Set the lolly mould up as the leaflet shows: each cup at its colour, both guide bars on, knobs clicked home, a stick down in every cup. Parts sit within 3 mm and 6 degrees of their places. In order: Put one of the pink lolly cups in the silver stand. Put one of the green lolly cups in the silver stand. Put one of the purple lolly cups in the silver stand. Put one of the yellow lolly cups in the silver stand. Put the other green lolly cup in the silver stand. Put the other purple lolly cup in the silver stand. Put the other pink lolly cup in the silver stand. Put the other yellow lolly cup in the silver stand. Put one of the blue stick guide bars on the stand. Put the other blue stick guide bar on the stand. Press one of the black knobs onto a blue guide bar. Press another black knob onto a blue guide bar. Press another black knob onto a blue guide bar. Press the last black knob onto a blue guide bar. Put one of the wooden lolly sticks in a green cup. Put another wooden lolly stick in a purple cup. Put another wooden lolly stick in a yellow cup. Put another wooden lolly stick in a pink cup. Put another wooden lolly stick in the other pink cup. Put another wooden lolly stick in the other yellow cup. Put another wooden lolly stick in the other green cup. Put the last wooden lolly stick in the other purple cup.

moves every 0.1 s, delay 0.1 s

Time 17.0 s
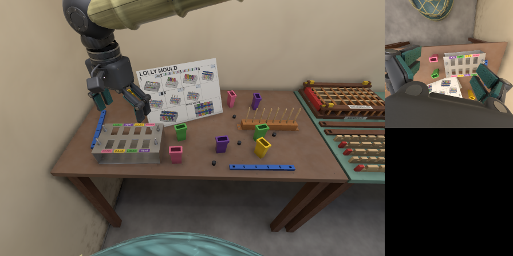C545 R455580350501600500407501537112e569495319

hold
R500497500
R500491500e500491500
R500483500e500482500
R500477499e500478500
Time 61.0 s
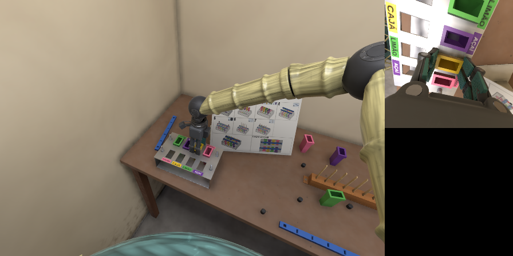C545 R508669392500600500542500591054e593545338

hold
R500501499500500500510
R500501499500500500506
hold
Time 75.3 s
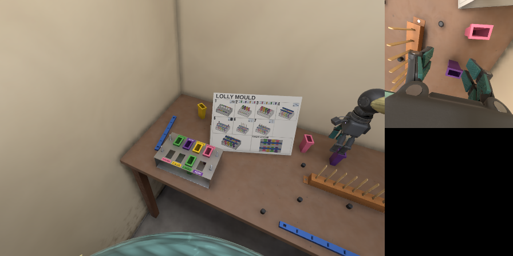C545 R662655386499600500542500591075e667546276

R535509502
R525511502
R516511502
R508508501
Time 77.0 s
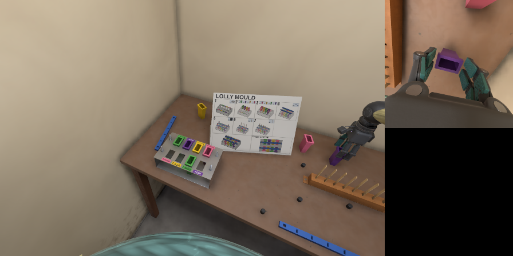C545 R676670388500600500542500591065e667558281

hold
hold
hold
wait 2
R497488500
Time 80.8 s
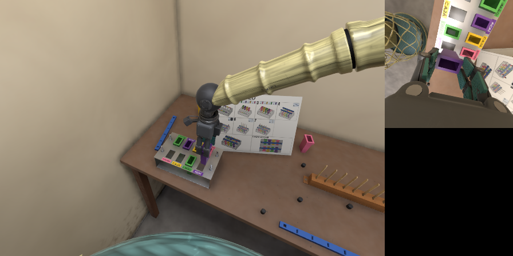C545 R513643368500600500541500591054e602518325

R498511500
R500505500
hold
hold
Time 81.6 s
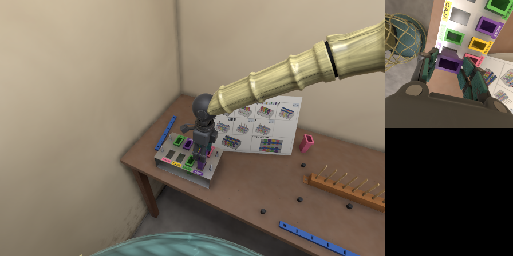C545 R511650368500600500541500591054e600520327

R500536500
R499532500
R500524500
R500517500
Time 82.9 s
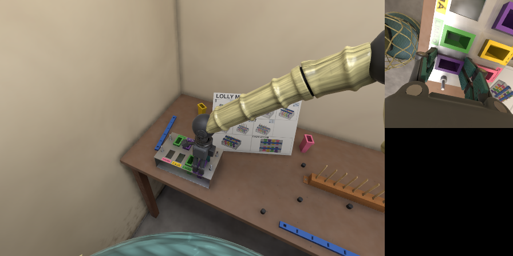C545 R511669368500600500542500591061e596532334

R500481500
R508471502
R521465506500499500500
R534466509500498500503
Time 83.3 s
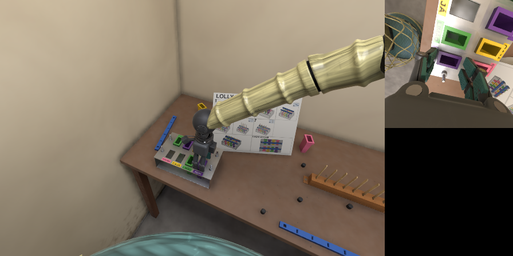C545 R514660369500600501542499591061e602526329

R544473512500497500500e535487477
R549482514499497500500
R551488515499498500500
R552491514500498500504
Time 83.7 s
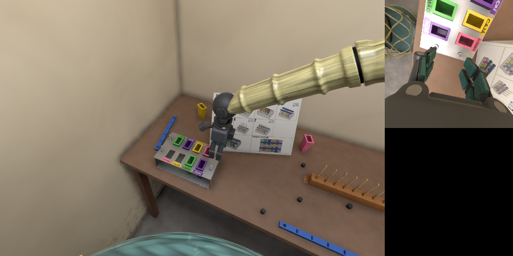C545 R531650374500600500538500592064e614523321

R553492514500497499500
R553492515500497499500
R552493515500498499500
R552493515500498499504
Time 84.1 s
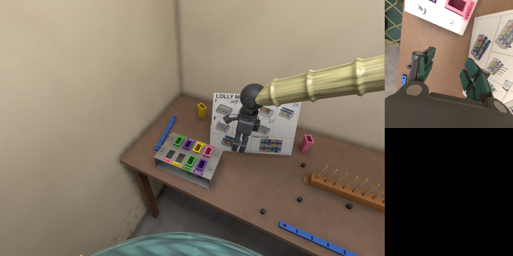C545 R557646381500600500534500594068e633525309

R552493514500497500500
R552493514500497500500
R552493515500498499500
R552493515500498499503
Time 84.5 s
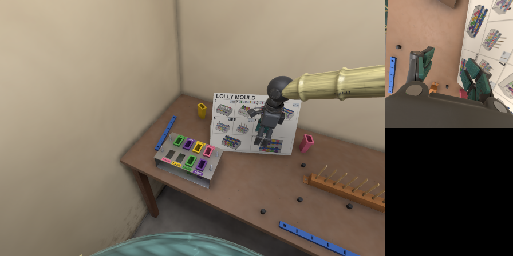C545 R580643387499600500530501595072e644529300

R552493515500497499500
R552493514501497499500
R552493514501498500500
R552493514500498500500
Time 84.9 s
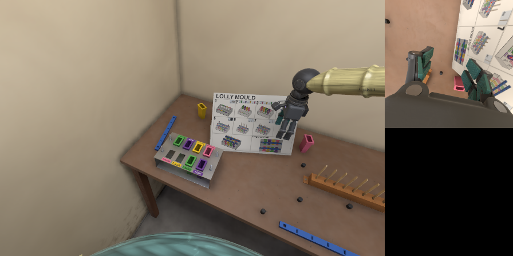C545 R603640394500600500526500596075e651533294

R553494515500497499500
R552497515500497499500
R551502514500498499500
R548512513501498499500
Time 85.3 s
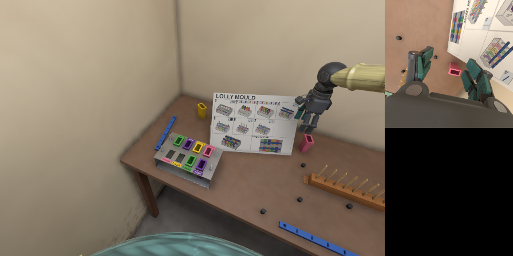C545 R627638401499600499522501597075e655538291

R541526512501498499500
R532536509500498499500
R523537507
R516533505
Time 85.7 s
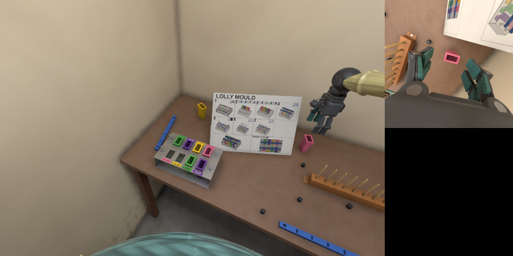C545 R644650405499600499519501598075e656549294

R511527504
R506520502
R503514501
R501507501
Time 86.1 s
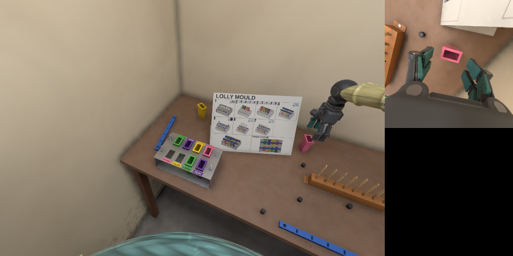C545 R648660407500600499519501598075e656554296

hold
R499500500500499500500
hold
hold
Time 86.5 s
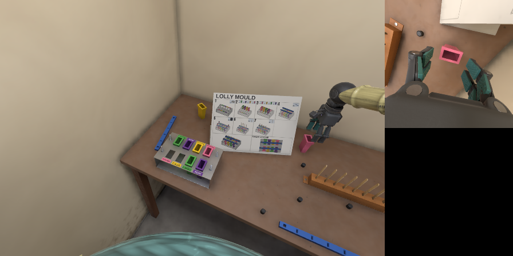C545 R649662407500600500518500598075e656556297

R496506501500500500497
R494512502500500500494e496504506
R494515502e495504507
R496514502501500500496
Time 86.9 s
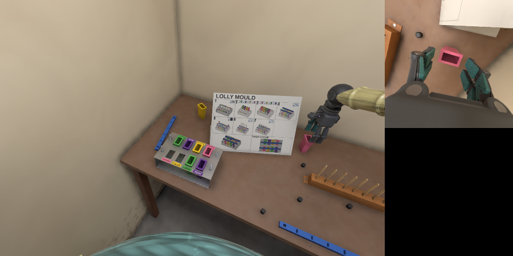C545 R647665407500600500518501598069e655557299

R497513501
R499510500
hold
hold
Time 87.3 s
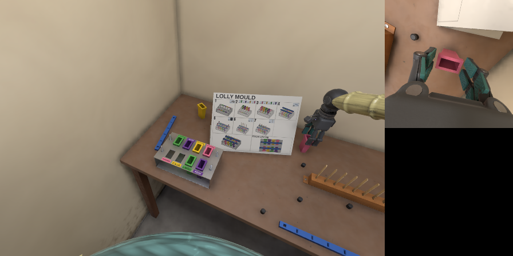C545 R647670408500600500518500598065e654559300

R499500500500500500481
hold
hold
hold
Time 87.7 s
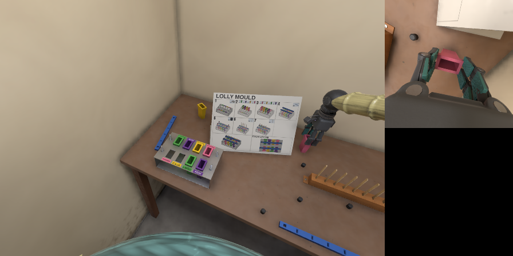C545 R647670408500600500518500598054e654559300

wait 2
R499488500
R497475499
R493460499
R489451498
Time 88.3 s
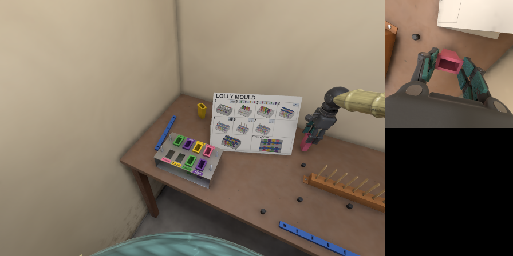C545 R646663408500600501518500598054e655553297

R486448498
R485447498499501500500
R484448498
R481448498
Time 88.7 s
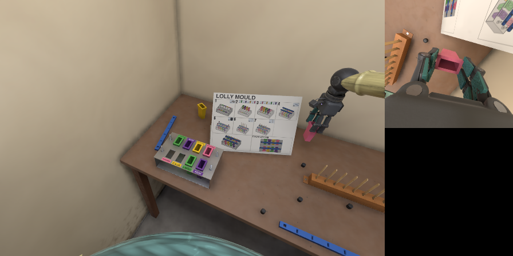C545 R641644407500600501519499598054e655544294

R477450497
R471455496499501500500
R461469495500502500500
R451484494500502500500
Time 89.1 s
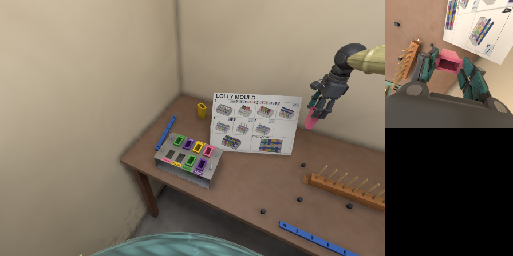C545 R629621405500600500521500598054e652530291

R447497494499502500500e486485509
R445503494499502501500e485487511
R446506493500502501500
R446506493500502500500
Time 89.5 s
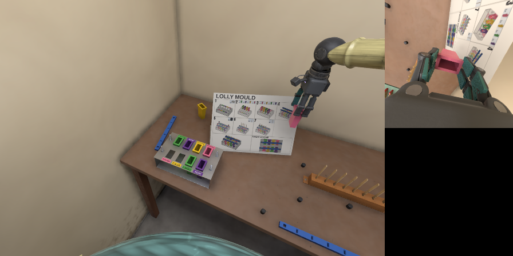C545 R609620403500600500523500597054e648526294

R446506493500502500500
R446507493500502501500
R446507493500502501500
R447507493500503501500
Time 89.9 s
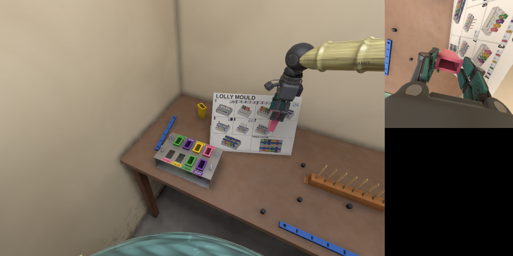C545 R582623399500600500527500596054e638521303

R447506492
R446506492500502500500
R446506493500502500500
R446507493500502501500
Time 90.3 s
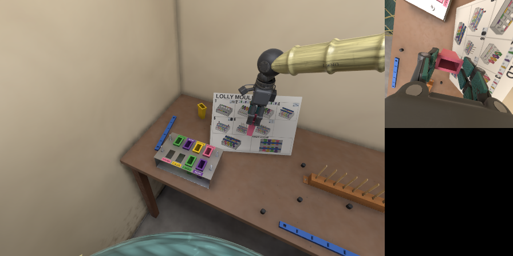C545 R562626396501600500530500595054e629519309

R447507493500502501500e469495519
R447507493500502500500
R446507493500502500500
R446507492500502501500
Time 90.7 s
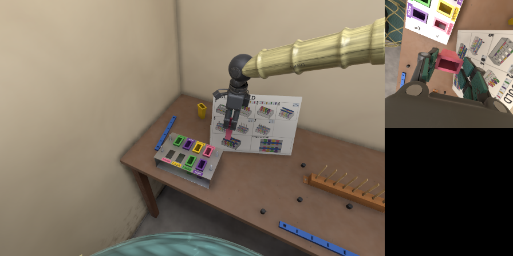C545 R538629393501600500533500594054e615517317

R447507492500502501500
R447508492500502500500
R446508493500502500500
R446508493500502501500e459501515
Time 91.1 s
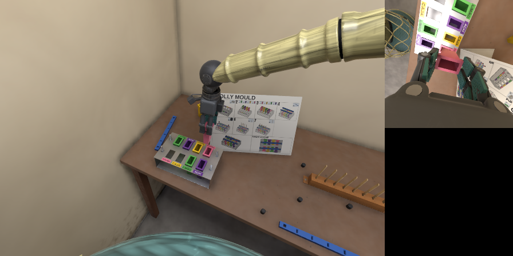C545 R511633389501600500537500593054e594518328

R448509493500502501500
R450510493500502500500
R453514493500502500500
R458517495501502501500
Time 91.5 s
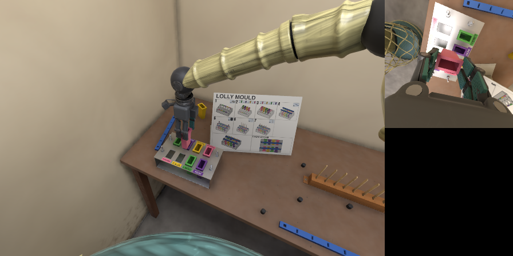C545 R491637386501600499539500592054e581519332

R469518496
R480517497500501501500
R490514498
R496510499
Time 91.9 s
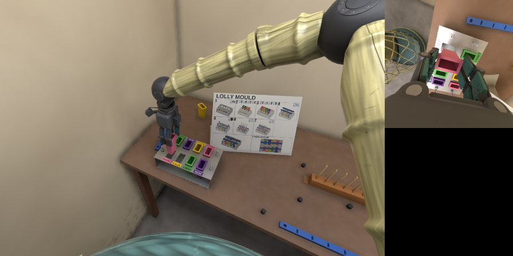C545 R477645384500600500541500591054e569524337

R499505500
R500502500
hold
hold
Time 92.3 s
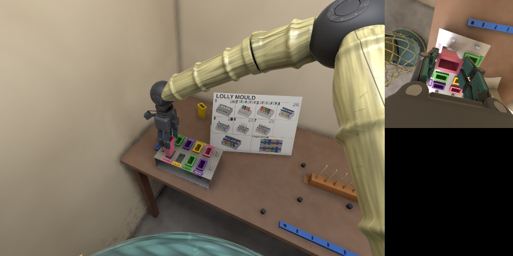C545 R476648384500600500541500591054e567526338

hold
hold
R501500499
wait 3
R500510500
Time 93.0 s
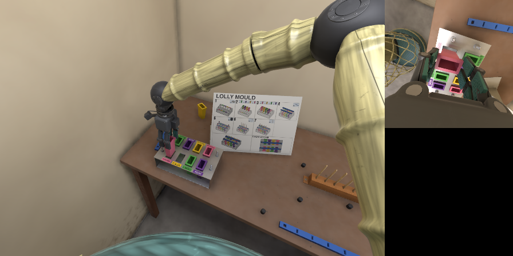C545 R476648384500600500541500591054e568526337

R500522500e492510505
R500532500500501500500
R499535500
R500530500
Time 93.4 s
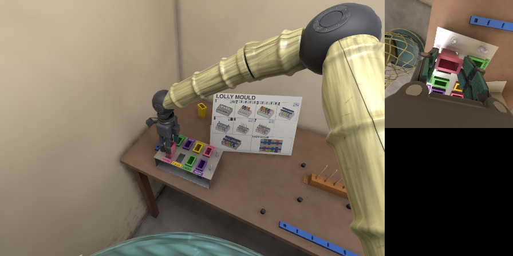C545 R476658384500600500542501591054e565530339

R500522500
R500517499
R501513499
R501507500
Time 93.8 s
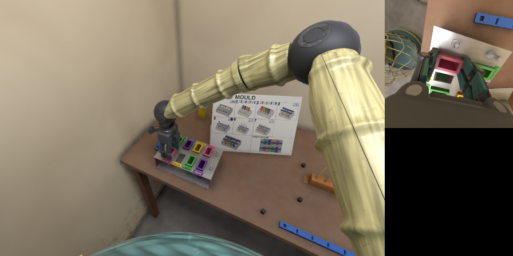C545 R476668384499600500542500591054e563537342

hold
hold
R501501500500500500510
R501501500500500500506
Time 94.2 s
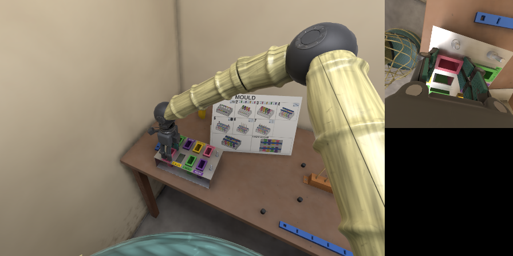C545 R476669384500600500542500591054e563538342

hold
hold
R500493499
R500481499
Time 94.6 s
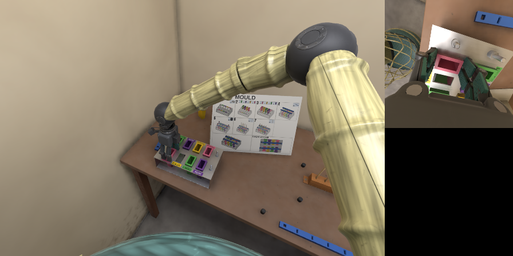C545 R476668384500600500542500591061e563537342

R503469494e507477492
R508462482e512466487
R513461471
R516464464
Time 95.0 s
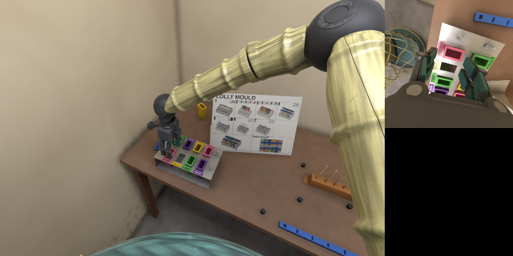C545 R480653377500600501542499591061e569524337

R518468461
R518472461
R515481466
R511494475
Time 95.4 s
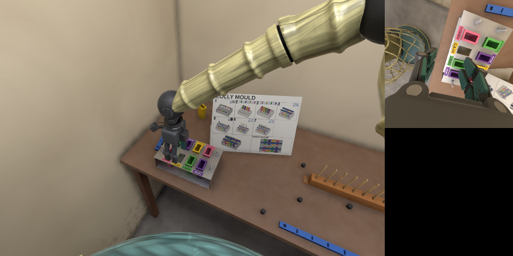C545 R486642363499600501542499591061e576512330

R507502485
hold
R500501499
hold
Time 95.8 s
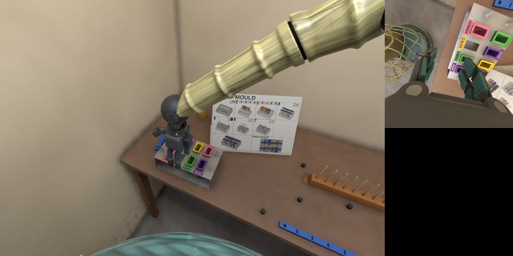C545 R489642357500600500542500591061e579509327

hold
B500500503
B499500512
B497500524
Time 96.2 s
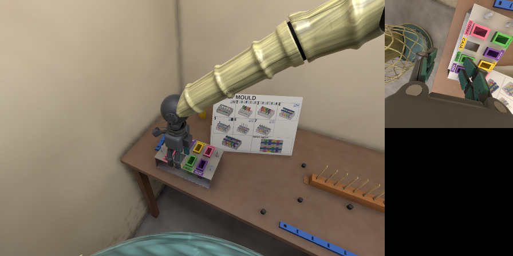C545 R489642357500600500542500591061e579509327

B496500535
R498500500 B495500546
R498500500 B494500556
B493500564
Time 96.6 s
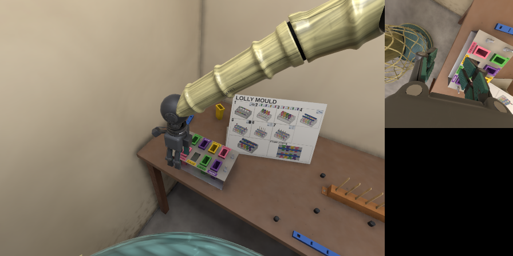C545 R489642357499600500542500591061e581509326

B492499570
B491499574
B491499574
B492499574
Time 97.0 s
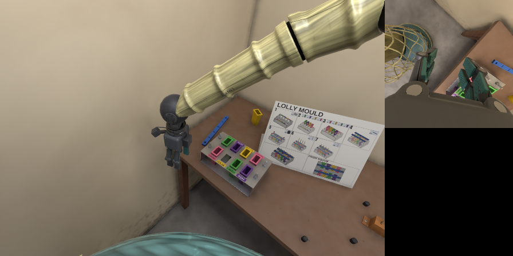C545 R488642357500600500542500591061e579509327

B492499572
B492499568
B493499560
B494500552
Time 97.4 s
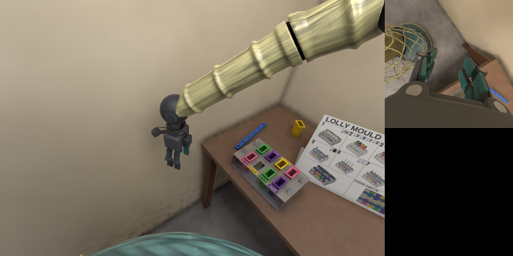C545 R489642357500600500542500591061e579509327

B496500542
B497500531
R501500500 B498500520
hold
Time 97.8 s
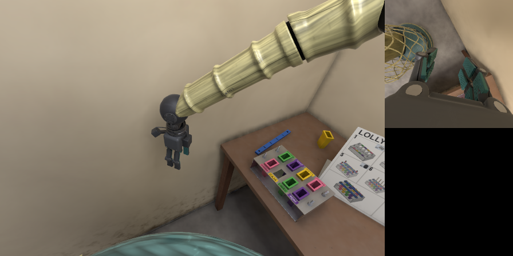C545 R488642357500600500542500591061e579509327

R502500500
R502500500500500500500
hold
hold
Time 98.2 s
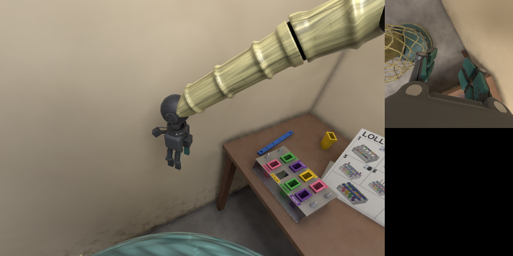C545 R489642357500600500542500591061e578509327

R508493502
R519486505500499500503
R534488509
R546494513500498500500
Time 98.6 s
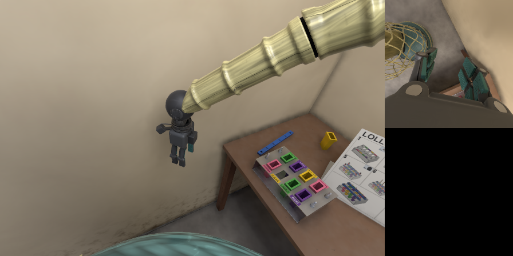C545 R495638359500600500541500591063e583508325

R550499515500498500500
R551502515500498500500
R552504514500498499500e537507487
R552505514500498499503e535506486
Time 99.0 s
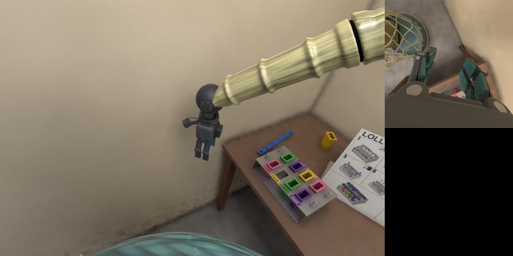C545 R520638366500600500538500592064e606510318

R552505515500497499500e535507485
R552505515e534509485
R551505515500498500500e533510484
R551505515500498500503
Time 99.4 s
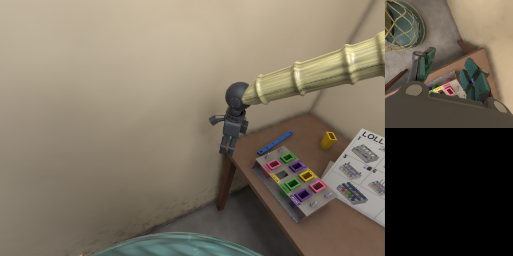C545 R543641373499600500535500594067e622515311

R551505514500498499500
R552505514500498499500
R551505514500498499500
R551505515501498499503
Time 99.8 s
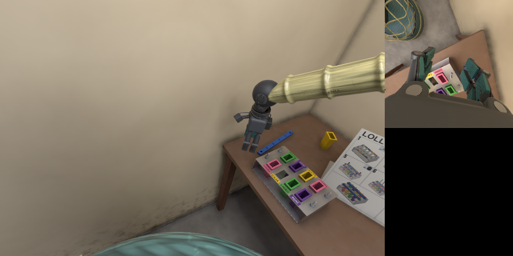C545 R566643379500600500532501595070e635520304

R551506515501498500500
R552506515500498500500
R552505515500498499500
R551505515500498499500
